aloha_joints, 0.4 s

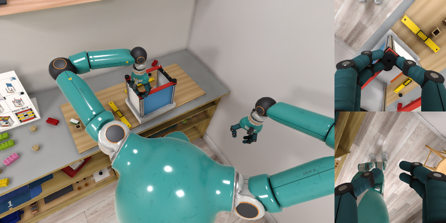R joints -18 139 36 130 127 -63 145, 298 -242 265, 3 1 -100, -6 -100 -1, 31, tips 0 -25 145, 12 23 147, -12 23 147. L joints 102 88 -83 118 -71 87 143, 374 292 263, -1 -1 -100, -4 100 -1, 18, tips 0 18 144, 12 -18 146, -12 -16 146. Torso joints 487. Base. Camera -240 -3 1001, 59 13 -79, 32 -94 8
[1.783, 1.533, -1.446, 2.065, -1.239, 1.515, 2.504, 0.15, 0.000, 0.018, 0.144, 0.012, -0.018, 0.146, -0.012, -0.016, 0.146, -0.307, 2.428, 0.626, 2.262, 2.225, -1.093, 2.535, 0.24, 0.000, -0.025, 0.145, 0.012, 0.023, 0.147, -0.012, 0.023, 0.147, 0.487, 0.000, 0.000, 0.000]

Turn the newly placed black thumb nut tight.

[1.747, 1.526, -1.403, 2.061, -1.245, 1.528, 1.603, 0.02, 0.000, 0.006, 0.140, 0.012, -0.008, 0.143, -0.012, -0.007, 0.143, -0.310, 2.430, 0.626, 2.262, 2.226, -1.091, 2.534, 0.24, 0.000, -0.024, 0.145, 0.012, 0.023, 0.146, -0.012, 0.023, 0.146, 0.488, 0.000, 0.000, 0.000]
